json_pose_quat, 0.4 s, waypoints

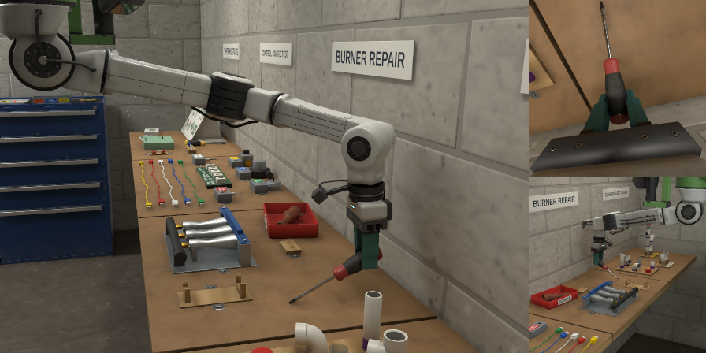R 914 -234 85, 6 -1 -100, 10 100 0, 32. Base. Camera 476 -1125 481, 25 94 -23, 97 -25 1
{"arm": {"position": [0.914, -0.234, 0.085], "rotation": [0.028, 0.049, 0.998, -0.002], "gripper": 0.032}, "base": [0.000, 0.000, 0.000]}

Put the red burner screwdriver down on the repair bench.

{"arm": {"position": [0.932, -0.235, 0.027], "rotation": [0.080, 0.052, 0.995, -0.004], "gripper": 0.000}}
